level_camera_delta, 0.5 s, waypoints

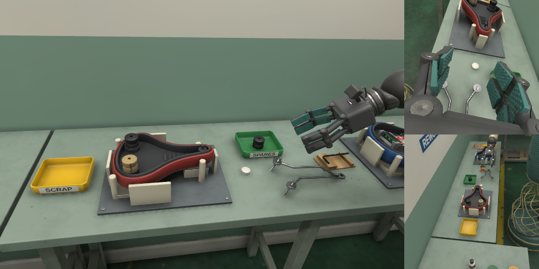R 270 360 556, -84 54 -3, -4 0 100, 66. Camera 511, 3 56 83, 100 -5 0

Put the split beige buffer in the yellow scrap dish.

R320493469500525501500
